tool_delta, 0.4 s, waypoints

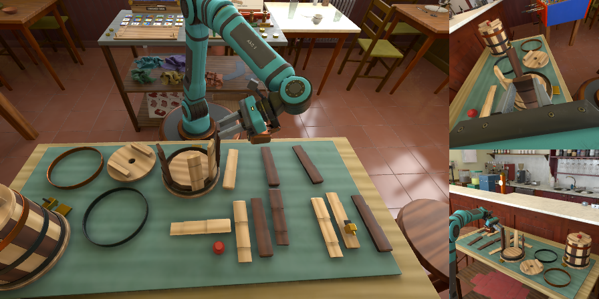R 4 438 448, -88 46 -13, -15 0 99, 36. Base. Camera 661, 2 76 64, 100 -3 0

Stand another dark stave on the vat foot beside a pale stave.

R501500508500500501490 B500500500
